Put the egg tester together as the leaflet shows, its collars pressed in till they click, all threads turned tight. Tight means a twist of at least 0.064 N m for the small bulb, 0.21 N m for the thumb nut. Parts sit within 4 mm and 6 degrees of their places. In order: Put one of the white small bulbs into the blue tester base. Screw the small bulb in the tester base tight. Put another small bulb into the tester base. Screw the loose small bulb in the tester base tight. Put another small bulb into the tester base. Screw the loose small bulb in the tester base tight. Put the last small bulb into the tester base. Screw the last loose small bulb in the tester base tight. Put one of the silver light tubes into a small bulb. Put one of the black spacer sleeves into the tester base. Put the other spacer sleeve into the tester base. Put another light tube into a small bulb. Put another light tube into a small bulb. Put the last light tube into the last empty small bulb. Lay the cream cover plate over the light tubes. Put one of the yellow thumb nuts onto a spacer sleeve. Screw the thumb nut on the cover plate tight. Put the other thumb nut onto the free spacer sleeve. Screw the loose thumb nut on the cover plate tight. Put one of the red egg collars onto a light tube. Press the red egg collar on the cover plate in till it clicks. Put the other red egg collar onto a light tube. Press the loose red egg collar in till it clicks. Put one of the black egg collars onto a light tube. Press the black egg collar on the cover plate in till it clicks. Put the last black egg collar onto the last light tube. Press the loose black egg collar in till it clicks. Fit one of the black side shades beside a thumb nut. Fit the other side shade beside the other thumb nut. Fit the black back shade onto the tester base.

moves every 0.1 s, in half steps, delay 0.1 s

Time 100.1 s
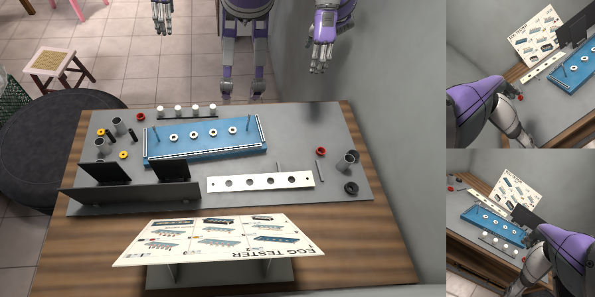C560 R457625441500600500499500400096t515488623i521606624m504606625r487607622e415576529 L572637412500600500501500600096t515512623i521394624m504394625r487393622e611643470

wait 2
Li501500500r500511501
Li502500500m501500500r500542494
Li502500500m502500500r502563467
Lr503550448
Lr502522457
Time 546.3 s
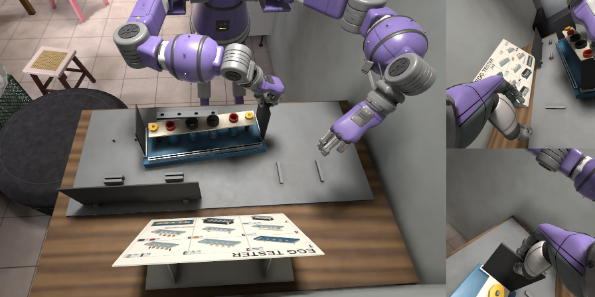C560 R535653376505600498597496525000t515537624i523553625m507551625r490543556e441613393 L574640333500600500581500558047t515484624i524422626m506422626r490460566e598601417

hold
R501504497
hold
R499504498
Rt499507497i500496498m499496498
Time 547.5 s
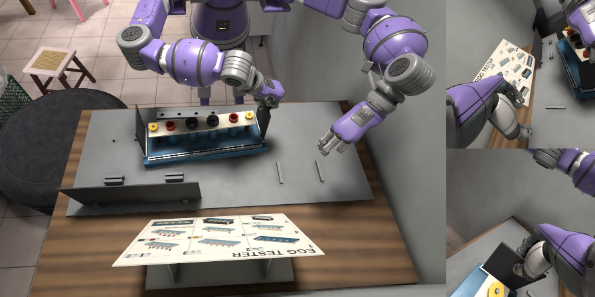C560 R535654375504600501597495525005t515534624i523555624m507553625r490543556e443614393 L574640333500600500581500558047t515484624i524422626m506422626r490460566e598601417

Rt500493500m500512500r500497506
Rt500497500i501506500r500498506
Ri501502500r500499505
hold
Rr500500502
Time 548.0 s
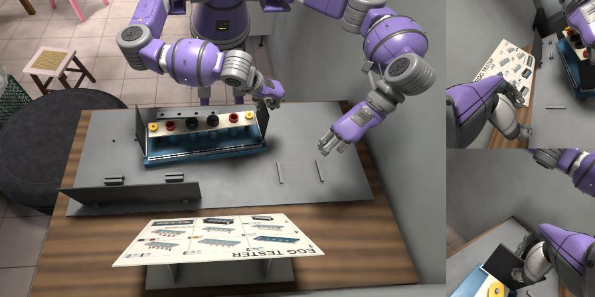C560 R535654375504600501597495525025t515527624i523566625m507567625r490540563e443614393 L574640333500600500581500558047t515484624i524422626m506422626r490460566e598601417

hold
hold
R500476500
R497450499
R491436493500504500500
R477436485500510500500e484462504
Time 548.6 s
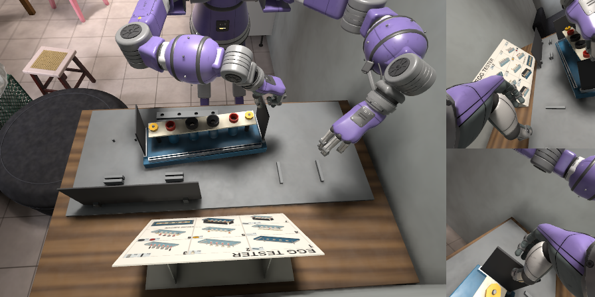C560 R535649375505600501597495525025t515527624i524566625m507567625r490540566e443612393 L574640333500600500581500558047t515484624i524422626m506422626r490460566e598601417

R451460467500524500500e458470507
R426486451501538502500e435486514
R412506441503546501500e424496520
R409504438502548499500e427494523
R409512440501546502500e434498524
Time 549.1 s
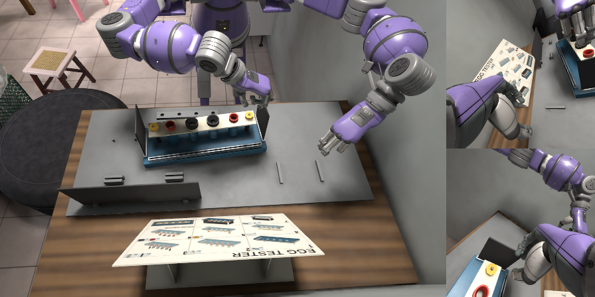C560 R520640365504600500600496499025t515527624i524566625m507567625r490540566e430606396 L574640333500600500581500558047t515484624i524422626m506422626r490460566e598601417

R411510439501546502500e440494527
R409508438501548502500
R409512440501546502500
R409510440501546502500
R409510440501546502500
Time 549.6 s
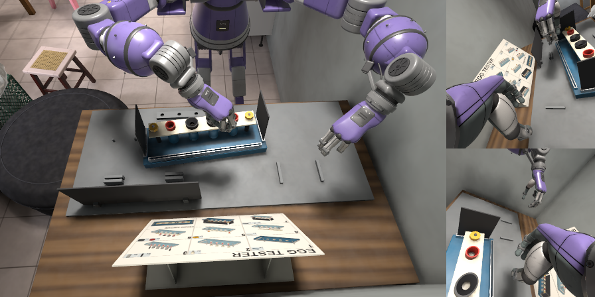C560 R496643348503600500590497456025t515527624i524566625m507567625r490540566e414605403 L574640333500600500581500558047t515484624i524422626m506422626r490460566e598601417

R409510438501548502500
R409510438501548502500e480490514
R409510438501548502500
R409508438499546503500
R408510436501548502500
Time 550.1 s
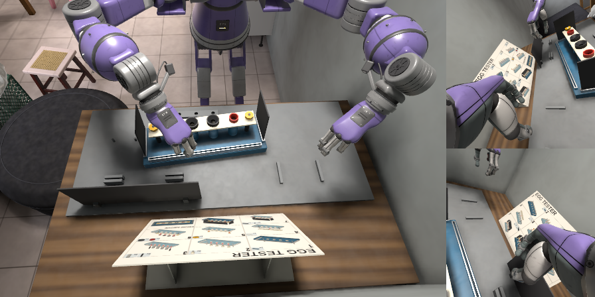C560 R471646332502600500563499422025t515527624i524566625m507567625r490540566e407604407 L574640333500600500581500558047t515484624i524422626m506422626r490460566e598601417

R409510438501548502500
R414510442501544502500
R417508443499542503500e515494488
R425508449499540503500
R436508455499534503500
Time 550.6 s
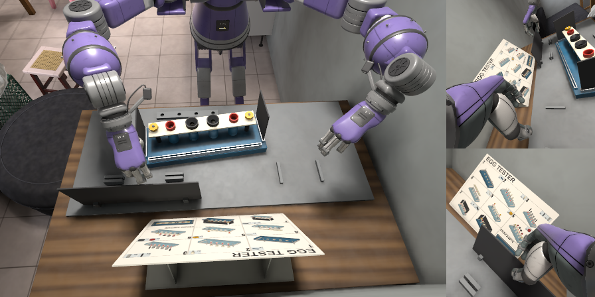C560 R449648317501600501529500404025t515527624i524566625m507567625r490540566e409605406 L574640333500600500581500558047t515484624i524422626m506422626r490460566e598601417

R458518469501522502500
R478524482501512502500
R491518493
R497506499498502501500
R500500500
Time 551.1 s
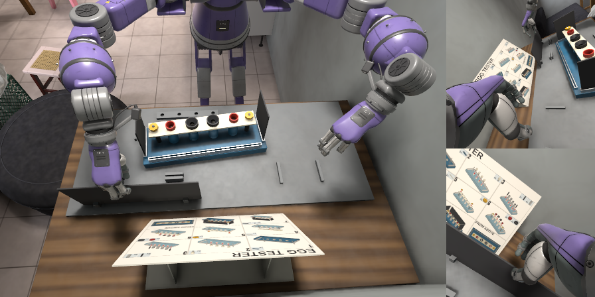C560 R437652309500600501506501400025t515527624i524566625m507567625r490540566e412606404 L574640333500600500581500558047t515484624i524422626m506422626r490460566e598601417

hold
R502504499
R503518501
R501532504
R499538503
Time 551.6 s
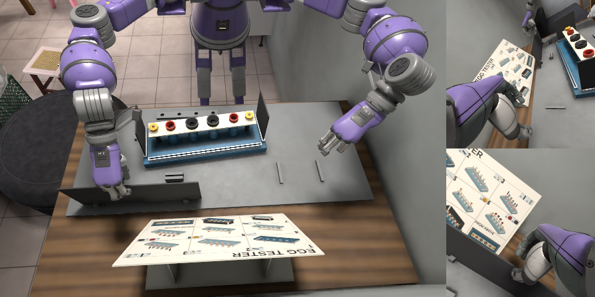C560 R437654309500600500506500400025t515527624i524566625m507567625r490540566e412607404 L574640333500600500581500558047t515484624i524422626m506422626r490460566e598601417

R500536500
R502528499
R502518499
R500510500
hold
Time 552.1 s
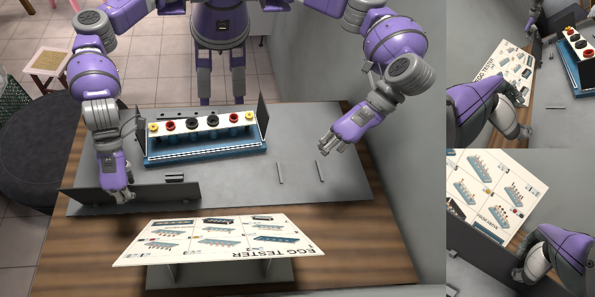C560 R437662309500600500506500400025t515527624i524566625m507567625r490540566e412611404 L574640333500600500581500558047t515484624i524422626m506422626r490460566e598601417

hold
Rt500501500i500497500m500497500
Rt500504500i500495500m500495500
Ri500495500m500495500
Rt500503500i500495500m500495500
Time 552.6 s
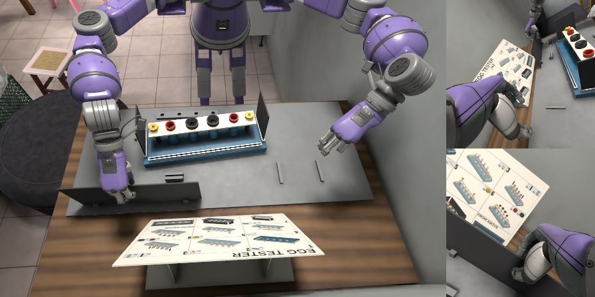C560 R437662309500600500506500400019t515529624i524563625m507563625r490540566e412611404 L574640333500600500581500558047t515484624i524422626m506422626r490460566e598601417

Rt500503500i500495500m500495500
Rt500503500i500495500m500495500
Rt500503500i500495500m500495500
Rt500503500i500495500m500495500
Rt500503501i500494500m500495500
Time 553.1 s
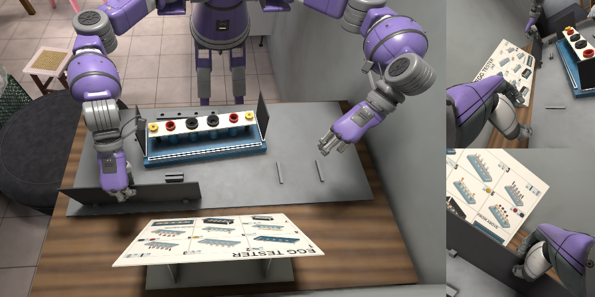C560 R437662309500600500506500400007t516533624i524555626m507556625r490540566e412611404 L574640333500600500581500558047t515484624i524422626m506422626r490460566e598601417

Rt499504501m500495500
Rt499505500
Rt500504499i499497499m499498499
Rt501509497i498495498m499497498r500501498
Rt502513495i498493497m499494496r500500497
Rt501513495r500500497
Rt501514495i498492497m500493497r500500497
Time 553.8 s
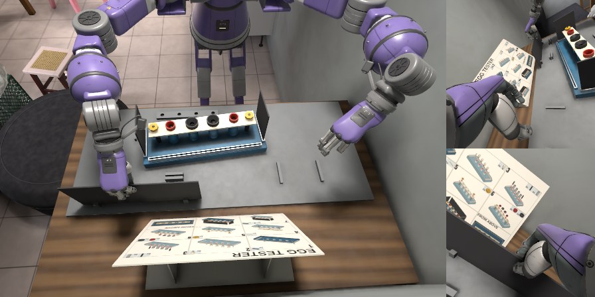C560 R437662309500600500506500400000t515536625i524551626m506551625r490541564e412611404 L574640333500600500581500558047t515484624i524422626m506422626r490460566e598601417

Rr500500497
Rr500500497
Rr500501497
R500498500
R500488500r500501498
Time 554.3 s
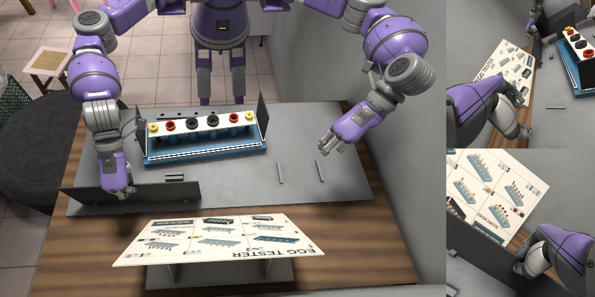C560 R437662309500600500506500400000t515536624i524551626m507551625r490540560e412611404 L574640333500600500581500558047t515484624i524422626m506422626r490460566e598601417

R500476500
R500464500r500501498
R501456502e499476503
R503448503e501468502
R509446507
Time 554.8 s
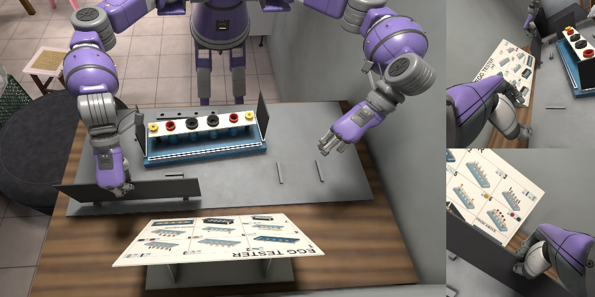C560 R437657309500600500506500400000t515536624i524551626m507551625r490542556e411608404 L574640333500600500581500558047t515484624i524422626m506422626r490460566e598601417

R530448523500498500500
R551452539501496502500
R560452546501496502500
R563452549501496502500
R565456548500496500500
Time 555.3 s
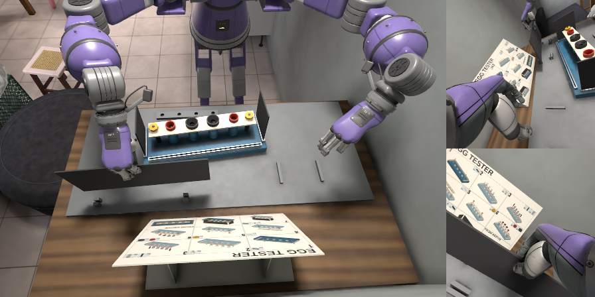C560 R446642316499600500508500400000t515536624i524550626m507551626r490542556e409601406 L574640333500600500581500558047t515484624i524422626m506422626r490460566e598601417

R565456548500496500500e502470506
R565454548
R563454549503496501500
R562454547
R565454548500496500500
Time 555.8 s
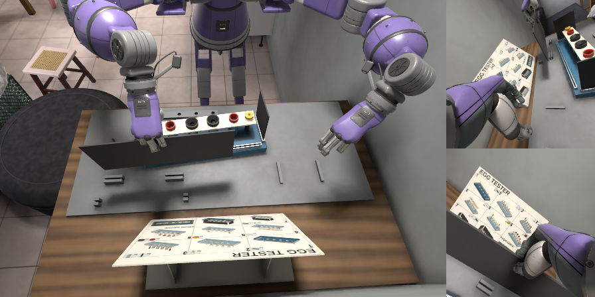C560 R461632328499600499510499401000t515536624i524550626m507551626r490542556e409594408 L574640333500600500581500558047t515484624i524422626m506422626r490460566e598602417

R562456547500496500500
R565456548501494502500e524468495
R560464546e526470495
R557472543502496499500t502514495i498494498r500501500e524474495
R545498534e518486496
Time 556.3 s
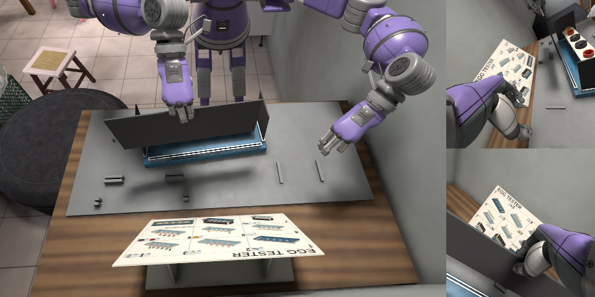C560 R480619342498600499515500401000t515536624i524550626m507551626r490542556e415586407 L574640333500600500581500558047t515484624i524422626m506422626r490460566e598601417

R530524523500498500500
R515556511
R505574502
R500578500
R500568500
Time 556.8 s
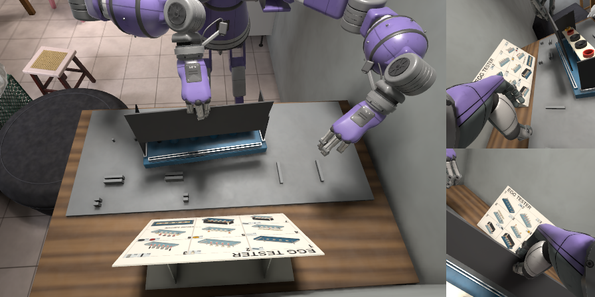C560 R487629347497600500516500401000t515537624i524551626m507551626r490543556e416589405 L574640333500600500581500558047t515484624i524422626m506422626r490460566e598601417

R499556503
R501540502e496512500
R500520500
R500506500
hold
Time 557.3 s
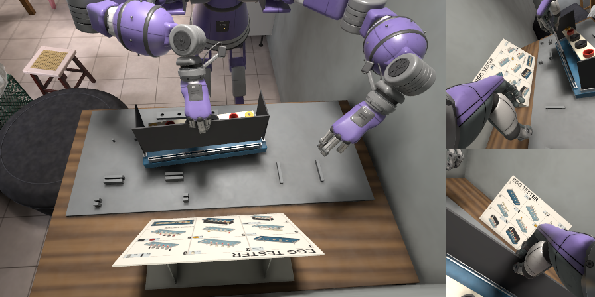C560 R487642347498600500516500401000t515537624i524551626m507551626r490543556e415594404 L574640333500600500581500558047t515484624i524422626m506422626r490460566e598602417

hold
R499512498
R499524496500498500500
R498528494
R499524496
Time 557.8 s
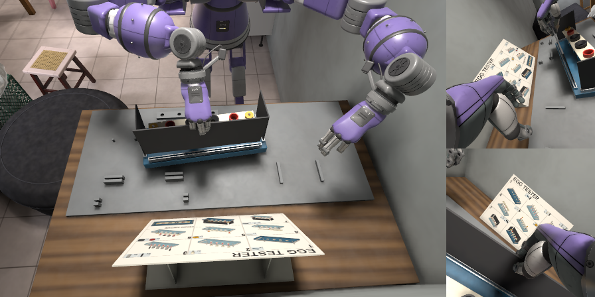C560 R487643347498600500516500401000t515537624i524551626m507551626r490543556e415595404 L574640333500600500581500558047t515484624i524422626m506422626r490460566e598602417

R499514498m498493496
R500504500
hold
hold
R502498499501498497500
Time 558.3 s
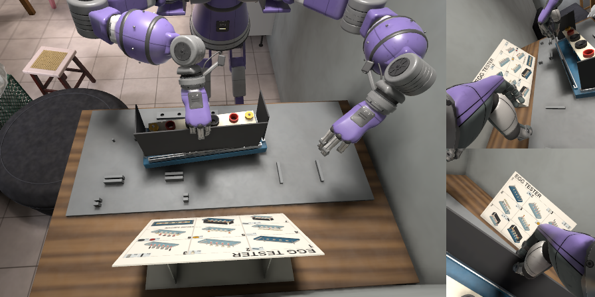C560 R487648346498600499517500401000t515537624i524551626m505551625r490543556e415597404 L574640333500600500581500558047t515484624i524422626m506422626r490460566e598602417

R501498497500496496500
hold
hold
hold
R500498504502500499500
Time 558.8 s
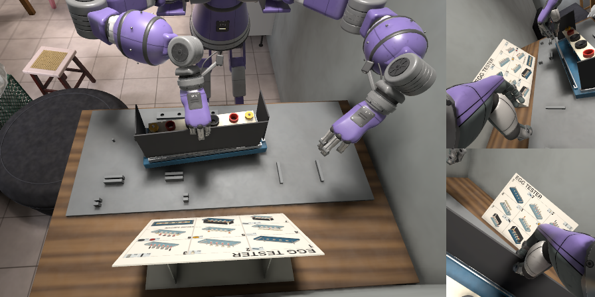C560 R487647346500600500519500402000t515537624i524551626m505551625r490543556e414598404 L574640333500600500581500558047t515484624i524422626m506422626r490460566e598602417

R498498507
R500498504500498500500
hold
hold
hold
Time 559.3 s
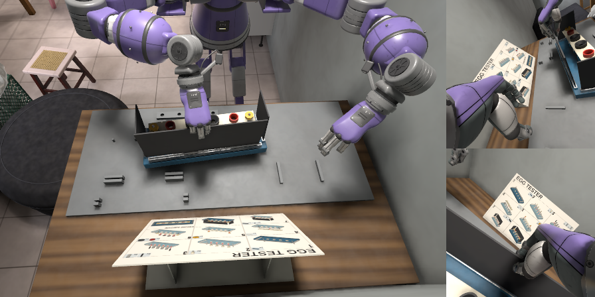C560 R487647347500600500520500402000t515537624i524551626m505551625r490543556e413598404 L574640333500600500581500558047t515484624i524422626m506422626r490460566e598602417

hold
R499500498
R499502498
R500506500
R501508502
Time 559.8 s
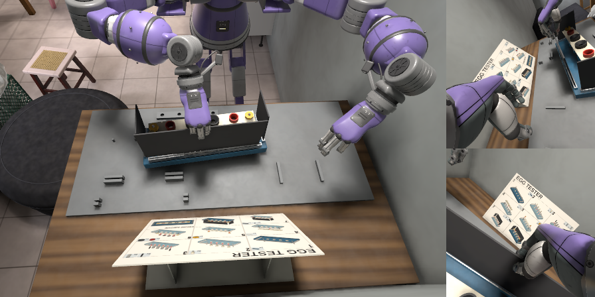C560 R487648346500600500520500402000t515537624i524551626m505551625r490543556e414598404 L574640333500600500581500558047t515484624i524422626m506422626r490460566e598602417

R500508500t501514495i498492497
R500504500
hold
hold
R503500501
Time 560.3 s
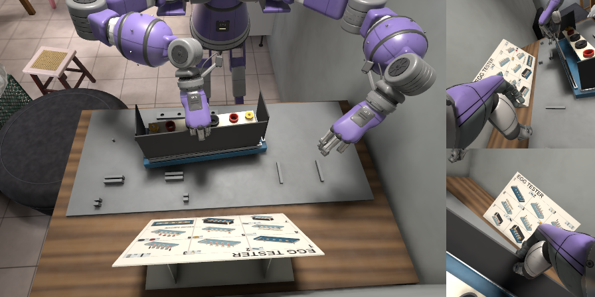C560 R487649347500600500520500402000t515536624i524551626m505550625r490543556e413599404 L574640333500600500581500558047t515484624i524422626m506422626r490460566e598602417

R505502502501502497500
R508502504
R508500504499500498500
R505500502
R501502504498500501500t500514495m501494497
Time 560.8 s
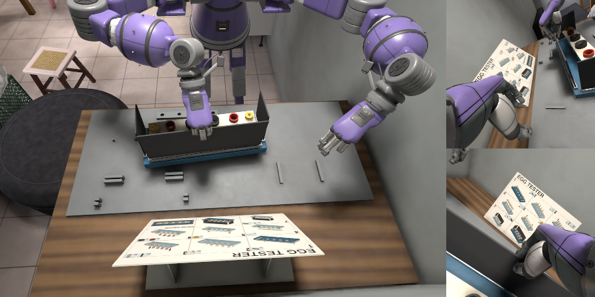C560 R488650347501600500519500402000t515536624i524551626m505550625r490543556e414599404 L574640333500600500581500558047t515484624i524422626m506422626r490460566e598602417

R500504504496500500500
R500506504
R498508505497500499500
R496508506495500498500
R495508508495498498500
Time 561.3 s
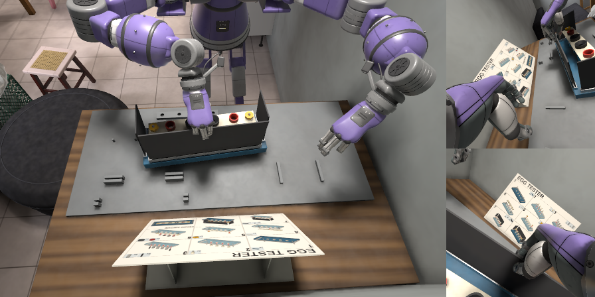C560 R488651348502600498519498402000t515536624i524551626m507550625r490543556e413600404 L574640333500600500581500558047t515484624i524422626m506422626r490460566e598602417

R494508507495498498500
R495508504497500497500
R494508500
R496504500
hold
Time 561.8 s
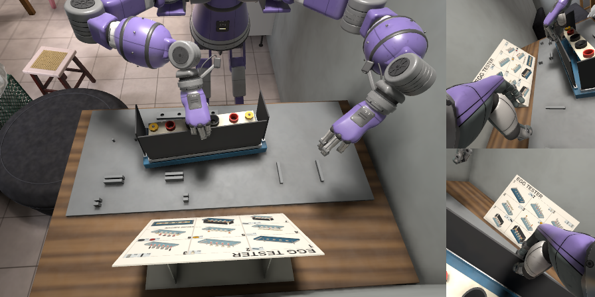C560 R487653349504600494519493402000t515536624i524551626m507550625r490543556e410602406 L574640333500600500581500558047t515484624i524422626m506422626r490460566e598602417

R500502500
hold
Rt501511497i499494498m499496498
Rt500504499i500498499m500499499
Rt500499500i500501500m500501500
Rt500499500
Rt500499499i500504500m500502500
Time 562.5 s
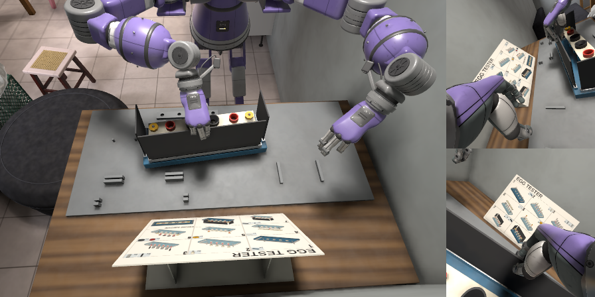C560 R487653349504600494519493402001t515534625i524550626m507551625r490543556e410602406 L574640333500600500581500558047t515484624i524422626m506422626r490460566e598602417

Rt500499499i500505500m500503500
Rt500496500i500510501m500508500r500499501
Rt500490500i501517498m500513500r500499505
Ri500517498m500512500r500497507
R500500500t500496500i500510499r500498507
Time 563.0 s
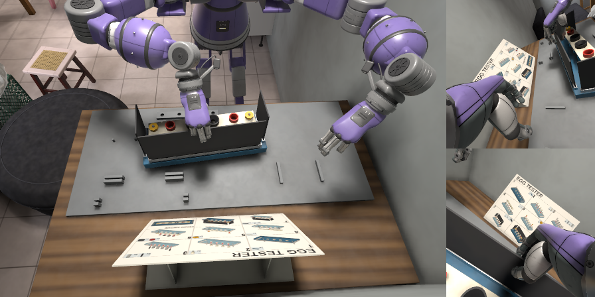C560 R487654349504600494519493402015t515529624i523558626m507559625r490542558e410602406 L574640333500600500581500558047t515484624i524422626m506422626r490460566e598602417

Rt500501500i500503501m499503500r500499505
Rt500503500
Ri500499500
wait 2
R500474500e501484502
R497450499e496468506
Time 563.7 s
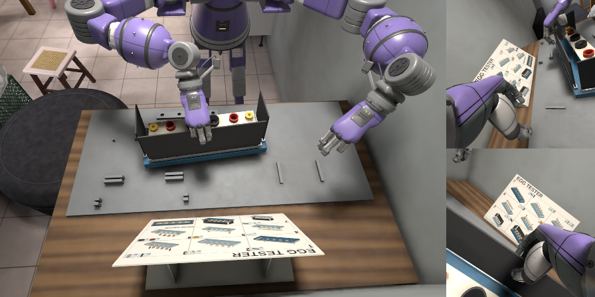C560 R487654349504600494519493402025t515527624i523567625m506567625r490541565e410603406 L574640333500600500581500558047t515484624i524422626m506422626r490460566e598602417

R480440499500494500500
R456446495500488500500
R423466493503478501500
R400484490503470501500t500496500i500503500m500503500
R388492491503468501500t500491500i500509500m500509500
